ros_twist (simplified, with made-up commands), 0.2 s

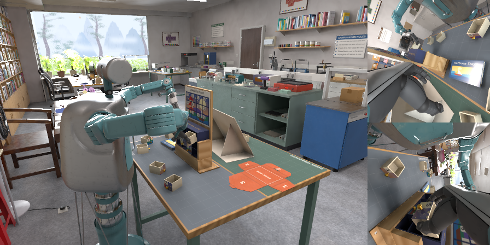R 429 -28 185, 52 30 -80, -50 87 1, 48, tips 15 14 124, 21 77 125, 4 77 125. L 448 423 213, 35 1 -94, -1 100 0, 68, tips 15 -5 124, 21 -88 125, 4 -88 125. Base. Camera 278 -1113 628, 13 94 -30, 99 -14 -3

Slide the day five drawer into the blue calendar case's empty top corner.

right_twist: {linear: {x: 0.017, y: -0.008, z: 0.012}, angular: {x: -0.11, y: 0.21, z: -0.15}}
right_gripper: {position: 0.033}
right_thumb: {thumb_x: 0.000, thumb_y: 0.000, thumb_z: 0.000}
right_index: {index_x: 0.000, index_y: 0.000, index_z: 0.000}
right_middle: {middle_x: 0.000, middle_y: 0.000, middle_z: 0.000}
left_twist: {linear: {x: 0.000, y: 0.000, z: 0.000}, angular: {x: 0.00, y: 0.00, z: 0.00}}
left_gripper: {position: 0.069}
left_thumb: {thumb_x: 0.000, thumb_y: 0.000, thumb_z: 0.000}
left_index: {index_x: 0.000, index_y: 0.000, index_z: 0.000}
left_middle: {middle_x: 0.000, middle_y: 0.000, middle_z: 0.000}
cmd_vel: {linear: {x: 0.000, y: 0.000}, angular: {z: 0.00}}
